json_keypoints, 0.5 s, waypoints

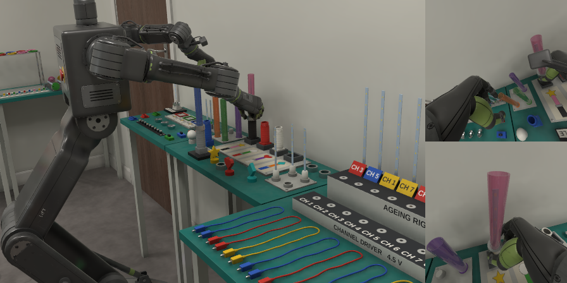R 596 115 863, 24 52 -82, 90 -43 0, 20, tips 14 23 124, 15 72 125, 7 43 68, -9 40 61, -21 40 55. L 473 241 985, 0 0 -100, -92 -39 1, 20, tips 15 -22 124, 15 -72 125, 6 -43 74, -10 -40 66, -21 -39 59. Base. Camera -184 -1518 1352, 34 89 -31, 93 -37 -6
{"right": {"points": [566.7, 53.1, 961.2, 577.7, 123.8, 862.8, 613.6, 106.9, 862.7], "thumb": [14.4, 23.1, 123.9], "index": [15.2, 72.0, 125.1], "middle": [6.7, 43.4, 68.3], "ring": [-9.4, 40.4, 61.0], "little": [-21.4, 39.8, 54.9]}, "left": {"points": [473.3, 241.2, 1104.8, 454.2, 232.8, 984.9, 491.5, 248.5, 984.7], "thumb": [15.2, -22.2, 123.9], "index": [15.1, -71.8, 125.0], "middle": [6.1, -43.5, 73.9], "ring": [-10.0, -40.0, 66.2], "little": [-21.0, -39.4, 59.4]}, "base": [0.0, 0.0, 0.000]}

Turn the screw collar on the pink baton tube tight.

{"right": {"points": [605.6, 46.2, 960.0, 575.1, 111.1, 861.4, 617.8, 116.5, 861.1], "thumb": [15.3, 20.0, 123.9], "index": [15.3, 73.7, 125.0], "middle": [6.7, 43.5, 71.8], "ring": [-9.4, 40.4, 63.3], "little": [-21.4, 39.7, 57.0]}, "left": {"points": [473.4, 239.9, 1105.0, 454.2, 231.7, 985.1, 491.9, 247.5, 985.0], "thumb": [14.9, -22.6, 123.9], "index": [15.0, -70.9, 125.0], "middle": [6.0, -43.7, 74.2], "ring": [-10.1, -40.0, 66.3], "little": [-21.5, -38.6, 59.0]}, "base": [0.0, -0.1, 0.000]}
